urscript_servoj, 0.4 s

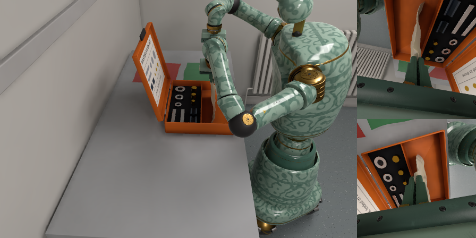R joints 125 30 -87 105 -109 121 -54, 456 -100 252, 1 0 -100, -100 -1 -1, 2. L joints 91 41 -49 115 -117 120 125, 451 114 244, -1 -47 -88, 100 0 -1, 2. Torso joints 224. Base. Camera 473 1160 861, 10 -78 -62, -99 -10 -2
servoj([2.1883, 0.5200, -1.5227, 1.8389, -1.9098, 2.1078, -0.9482]) # right
rq_move(250) # right
servoj([1.5841, 0.7130, -0.8508, 2.0064, -2.0368, 2.0865, 2.1759]) # left
rq_move(250) # left
set_torso([0.224])
set_base([0.000, 0.000, 0.0000])

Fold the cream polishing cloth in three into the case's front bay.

servoj([2.1996, 0.5075, -1.5367, 1.7911, -1.9128, 2.1108, -0.9870]) # right
rq_move(255) # right
servoj([1.6043, 0.7047, -0.8640, 1.9646, -2.0439, 2.0878, 2.1524]) # left
rq_move(255) # left
set_base([0.000, 0.000, 0.0005])
